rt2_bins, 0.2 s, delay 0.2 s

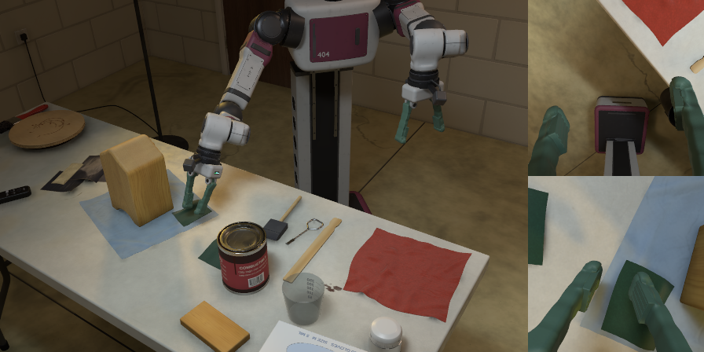R 517 -494 57, 31 -38 -87, -78 -63 0, 30. L 601 61 236, 9 0 -100, 30 -95 3, 100. Camera 1702 -457 908, -83 10 -55, 16 98 -6

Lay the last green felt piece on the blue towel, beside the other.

0 159 138 126 128 128 141 190 128 128 128 128 128 128 0
